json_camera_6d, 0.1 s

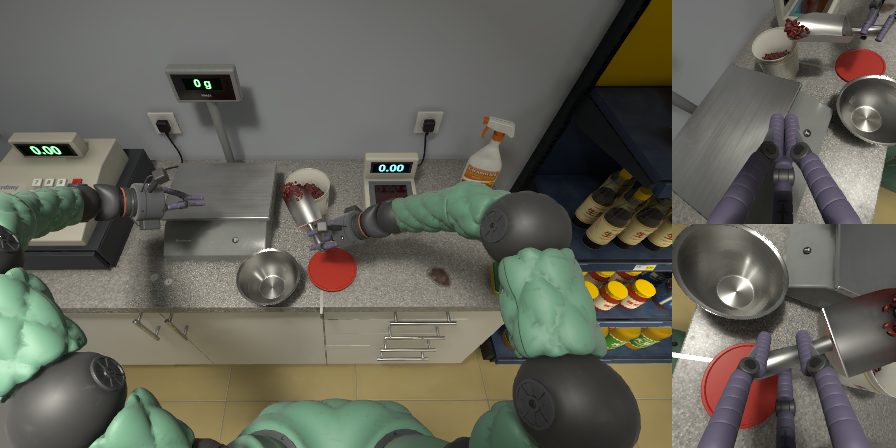R -53 43 917, -74 25 62, -46 -87 -20, 29. L -341 -56 869, 72 -6 70, 63 47 -61, 2. Camera 1783, 0 -59 -81
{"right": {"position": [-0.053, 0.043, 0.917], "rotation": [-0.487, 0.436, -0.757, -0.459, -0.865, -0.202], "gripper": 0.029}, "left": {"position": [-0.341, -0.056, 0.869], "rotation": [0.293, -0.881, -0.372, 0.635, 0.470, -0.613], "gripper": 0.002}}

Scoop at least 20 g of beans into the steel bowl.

{"right": {"position": [-0.072, 0.096, 0.889], "rotation": [-0.438, 0.451, -0.778, -0.495, -0.843, -0.210], "gripper": 0.000}, "left": {"position": [-0.341, -0.056, 0.869], "rotation": [0.293, -0.881, -0.372, 0.635, 0.470, -0.613], "gripper": 0.000}}
